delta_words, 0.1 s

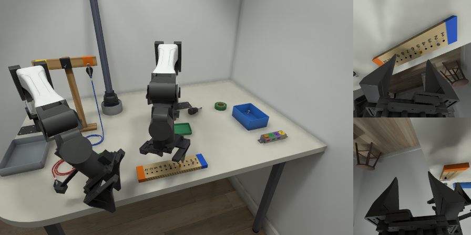R -167 485 367, 67 74 -6, -7 15 99, 75. L -12 478 527, 4 99 -11, 92 -8 -38, 75. Camera 536, 0 53 85, 100 0 0

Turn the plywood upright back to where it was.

R left 2 up 1 near 5 tipaway 0 L left 1 down 1 near 3 tipaway 1 cw 24 tipright 3
